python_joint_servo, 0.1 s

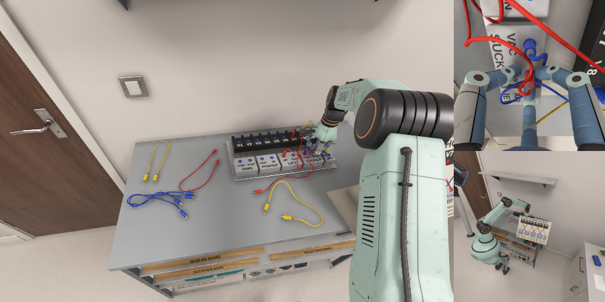R joints 21 45 69 3 58 4, 569 -225 921, 1 0 -100, 89 -45 1, 23, tips 0 -20 146, 16 10 145, -17 10 146. Torso joints 274. Base. Camera 51 202 1523, 67 -7 -74, -10 -99 0
arm.servo_j([0.370, 0.781, 1.202, 0.059, 1.020, 0.075])
arm.gripper.move(0.023)
arm.move_thumb(0.000, -0.020, 0.146)
arm.move_index(0.016, 0.010, 0.145)
arm.move_middle(-0.017, 0.010, 0.146)
torso.move(0.274)
base.move(0.000, 0.000, 0.000)

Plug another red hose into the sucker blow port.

arm.servo_j([0.370, 0.779, 1.195, 0.059, 1.029, 0.053])
arm.gripper.move(0.030)
arm.move_index(0.022, 0.012, 0.147)
arm.move_middle(-0.021, 0.012, 0.147)
